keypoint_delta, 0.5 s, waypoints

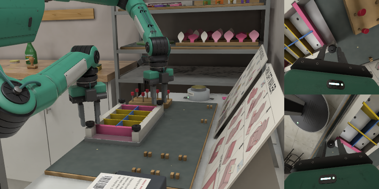R -180 334 963, 0 100 1, 90 -1 43, 37. L 53 334 1178, 0 100 0, 84 0 55, 37. Base. Camera 1231, -1 25 97, 100 4 0

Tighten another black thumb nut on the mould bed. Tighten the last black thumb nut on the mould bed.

R500501498527500475473499529 L502500499468501523529500477 B500500500
